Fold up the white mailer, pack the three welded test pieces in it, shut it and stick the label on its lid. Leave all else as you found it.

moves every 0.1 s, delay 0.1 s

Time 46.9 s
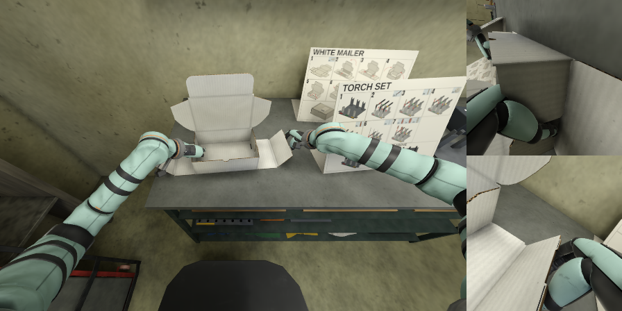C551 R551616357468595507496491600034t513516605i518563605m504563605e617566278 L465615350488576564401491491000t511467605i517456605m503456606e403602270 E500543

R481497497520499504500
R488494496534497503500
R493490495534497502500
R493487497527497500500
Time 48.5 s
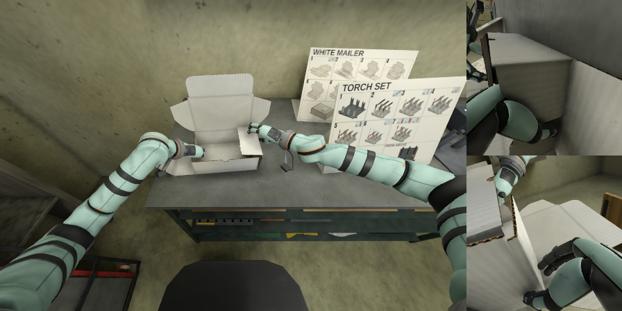C551 R520600357464570561423441522034t513516605i518563605m504563605e612570282 L465615350487576564401491491000t511467605i517456605m503457605e402602270 E500543

R493507502505484469500
R497507502507486471500
R499504501504492482500
R500501500501498493500
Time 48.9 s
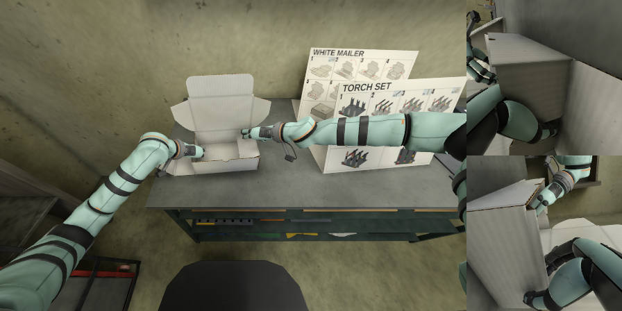C551 R518603358480576562403476498034t513516605i518563605m504563605e603542295 L465616350487576564401491491000t511467605i517456605m503457605e403602270 E500543

hold
R500500499499500499500
hold
hold
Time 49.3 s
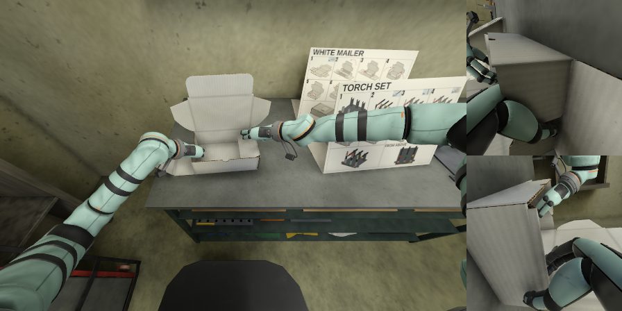C551 R518604358482577561402479498034t513516605i518563605m504563605e600537296 L465615350487576564401491491000t511467605i517456605m503457605e403602270 E500543

hold
Ri500499500
Rt500502500m500498500 Lt502482493i500508496
R499503499502498497500t500505500i499500500m500495500 Lt504472486i499515492m501508495
R499507497504497493500 Lt506464478i498520488m501511493
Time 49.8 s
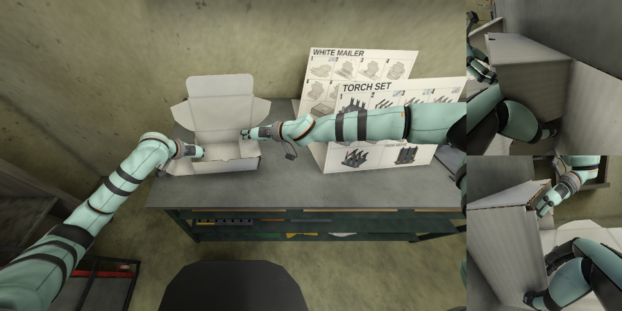C551 R518604358482577561402479498034t513516605i518563605m504563605e600537297 L465615350487576564401491491000t511467605i517456605m503457605e403602270 E500543

R499509497504498492500t500499500m500495500 Lt506464478
R499510498503499493500t500503499i501498500m500499500 Li498520488
R500509499502500493500t502517495i501488498m500495498
R502508500502501493500t503531489i500480495m500491497 L499504500
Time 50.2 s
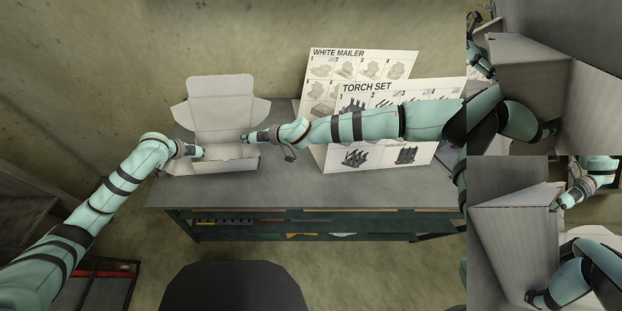C551 R518607357488575565401489494030t512518605i517563605m503558605e597536298 L465616350487576564401491491000t512466604i518457604m505457605e403602270 E500543

R501506499504500493500t504533485i500477492m500489495 L500504500
R500505498504500493500 L501504500
R498505498503500495500t506528486i499480492m501489496 L503504500
Rt507526488 L503504500
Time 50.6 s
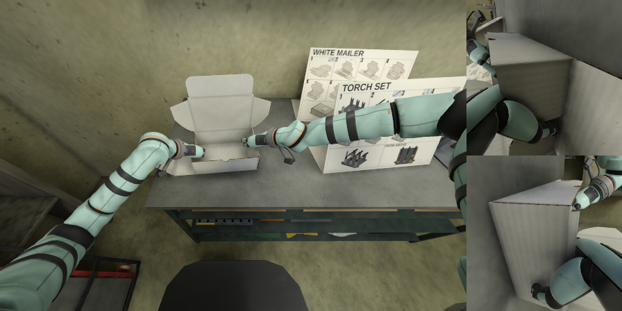C551 R519610358496572569400500494012t510530602i518555604m503553603e593533300 L465616350487576564401491491000t512466604i518457604m505457605e403602270 E500543

Ri499484494m500492497 L504504501
R498502498t507523490i501487495m500493497 L504504501
Rt507519493i501491497m500495498 L504504500
Rt507513496i501494498m500497499 L503504500
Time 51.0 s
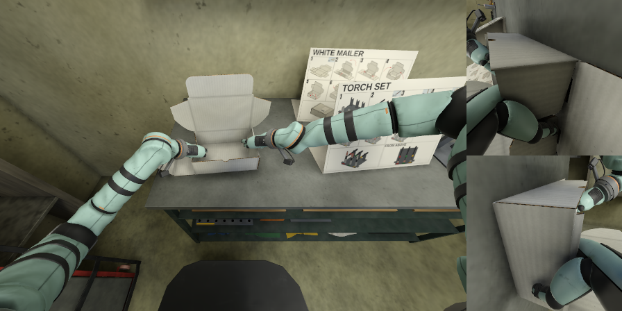C551 R519610358498571570400502494010t509529602i516553604m503552603e593533300 L467616351487575565401491491000t512466604i518456604m505458605e404602271 E500543

Rt507510498i500497500m500499500 L502504500
Rt507507499i500498500
Rt506506499i500499500m501500500
Rt505504499i501501500m500501500
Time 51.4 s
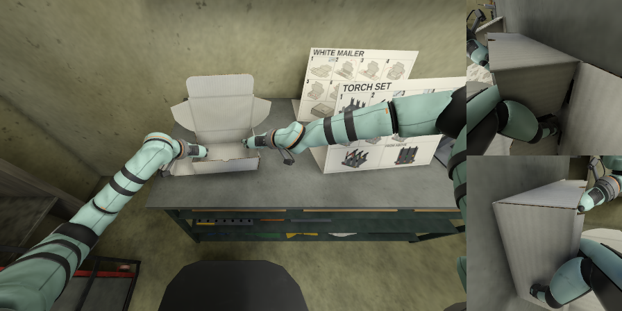C551 R519611357498571570400502494013t511527603i517554604m503552604e593533300 L468616350488575565401491491000t512466604i518456604m505458605e405603271 E500543

R499501499t503503499i500502500
R500501499t501501500i500500501
R501501499t499500500i499499500m500499500 Li498521488m499509495
R502503500t499500500i500499500m501500500
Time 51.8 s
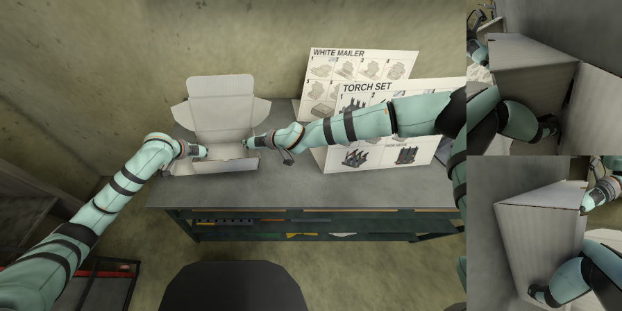C551 R519611357497572570400502494016t513526604i517556605m503554604e593533300 L468616350488575565401491491000t512466604i518456604m505458605e405603271 E500543

R502505500t499499500i500500499m500501500
R502507500t500498500i500502500m500502500
R502510500t500497500i500502500m500503500
R502512500i500502500
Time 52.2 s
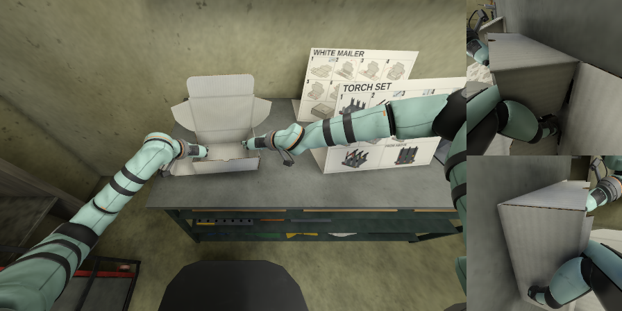C551 R519612357497572570400502494018t512524604i517557605m503555604e594534300 L468616350488575565401491491000t512466604i518456605m501458604e405603271 E500543

R502513500m500502500
R501514501t500499500m499500500
R501514501
R500514501m500499500e503518501
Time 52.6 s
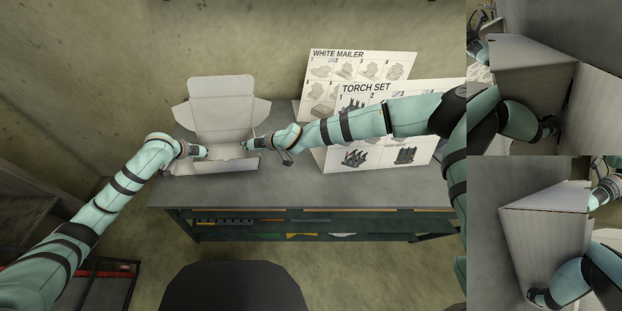C550 R519614358498574567400503495024t512522604i517559605m503557604e592534302 L468616351488575565401491491000t512466604i517456605m501458605e406603272 E500543

Rt501500500e504520501 Lt504465478i498522487
R499513502i500499500
hold
R501508502
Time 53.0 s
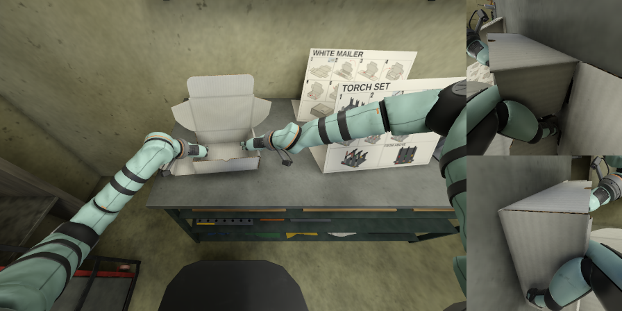C550 R519614358499575566400503495024t512521604i517559605m503557604e590533303 L468616351488575565401491491000t512466604i517456605m502458605e406603272 E500543

R502502502
R502498502t500502500
R503495501
R502495501t500502499
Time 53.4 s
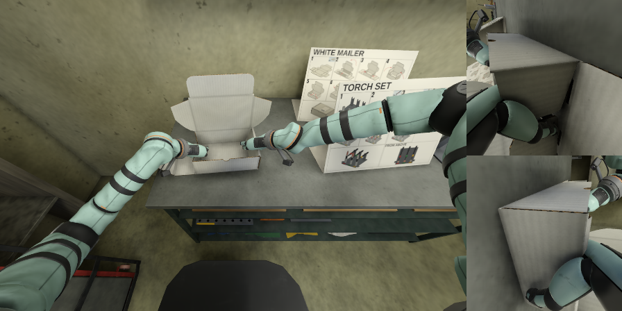C551 R519613357498574567400503494024t512521604i517559605m503557604e591532301 L468615351488575565401491491000t512466604i518456604m502459604e405602271 E500543

hold
hold
Lt503464478
Rt501497501i501501500m500500501
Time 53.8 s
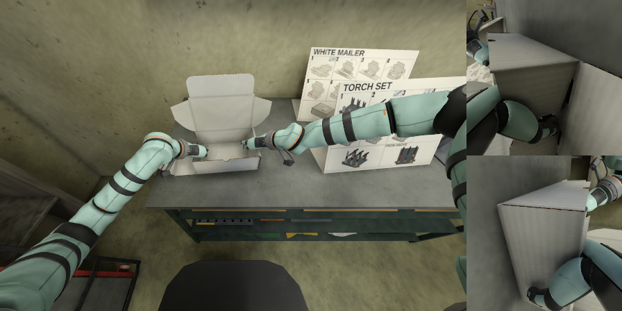C551 R519612357498572569400502494022t512523603i517559605m503557604e593533300 L468615350488575565401491491000t512466604i518456604m502459604e405603271 E500543

Rt500496501i501502500m500497501
R502499500
Rt500502500i500499500m501500500
Rt501516497i500490499m501496498
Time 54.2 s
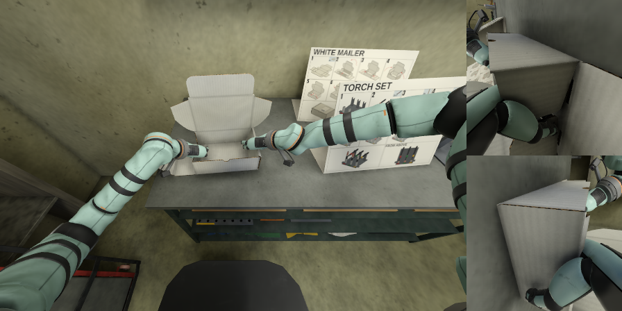C551 R520612357497572570400502494026t513520604i518561605m503556606e593533300 L468615350488575565401491491000t512466604i518456604m502459604e405603271 E500543

Rt503528490i500482495m501491496
Rt504532485i499479492m500488495
Ri499484493
Rt504529485i499489496m500492498
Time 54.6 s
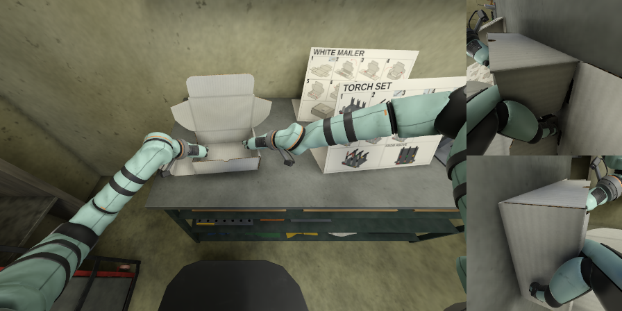C551 R520612357498572569400502495006t513530602i517548602m504549602e593533300 L468615350488575565401491491000t512466604i518456604m502459604e405603271 E500543

Ri500490497
Rt504529485m500493498
R499500499t504530484i501489496 Lt502464478
R500501499
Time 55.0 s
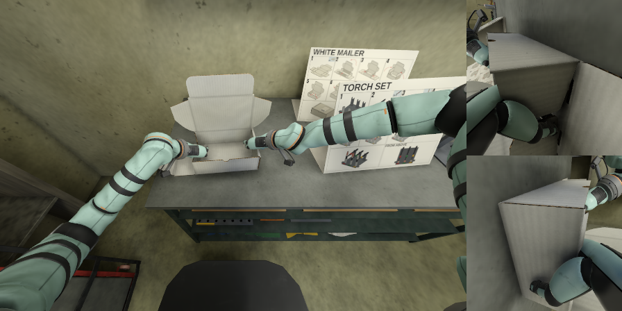C551 R520612357498572569400503495003t513531603i517547603m504547603e593532300 L468615350488575565401491491000t512466604i518456604m502459604e405603271 E500543

R500504499m501493496
R500507499
R500510499
R500512499t504529484i498487493m500493497
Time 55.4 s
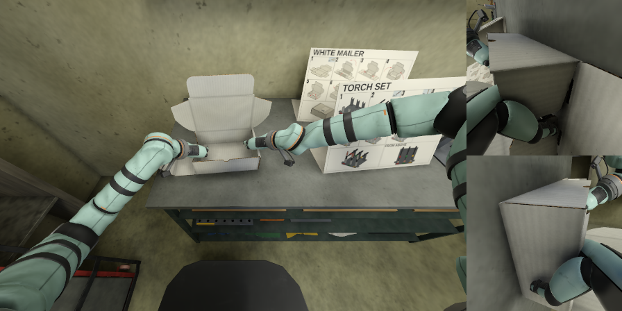C551 R520612358499572569400503495003t513531603i519546603m504547603e593533301 L468616350488575565401491491000t512466604i518456604m502458604e405603271 E500543

R501513499
hold
hold
hold
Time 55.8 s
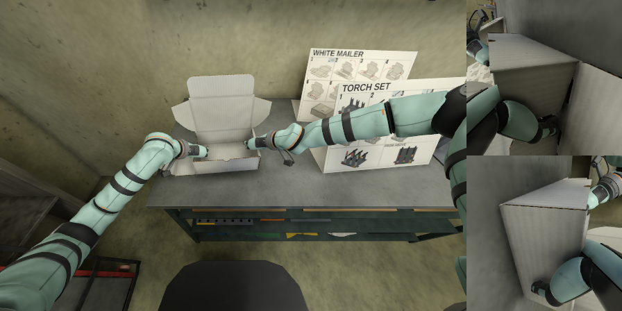C551 R521613358499573569400503496003t511531603i518546602m504547603e593533302 L468616351488575565401492491000t511466604i518456605m502458605e406603272 E500543

hold
R500511500
Rt504521490i499491496m500495498
R501511500t501507498i500497499m500498499
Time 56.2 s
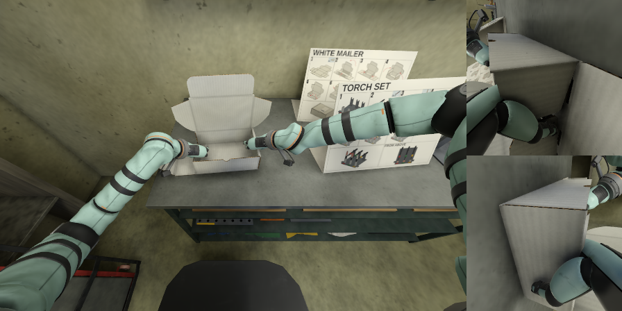C551 R520613358499573568400503496003t511531603i518546602m504547603e592533302 L468616351488575565401492491000t511466604i518456605m502458605e405603272 E500543

Rt500499500i500501500m500501500
R502511500i501502500m500502500 Lt501464478i498523486m503509495
R503510501t501499499i500502500m500502500
R503510501i500503500m500503500
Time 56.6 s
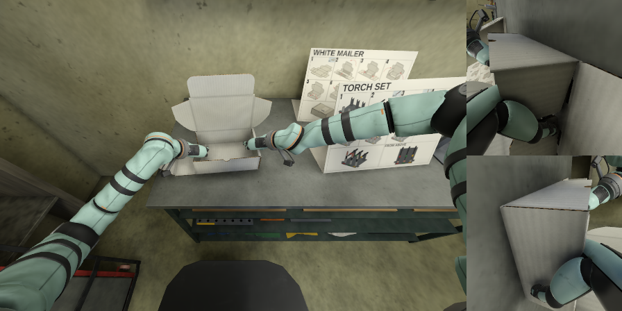C551 R521613358499574567400503496008t510528603i518548602m504548603e592533302 L468616351488575565401492491000t511466604i517456605m501458605e406603272 E500543

R503511501m500502500
Rt501500500i500501500
Ri500499500
Rt501500500i500497500
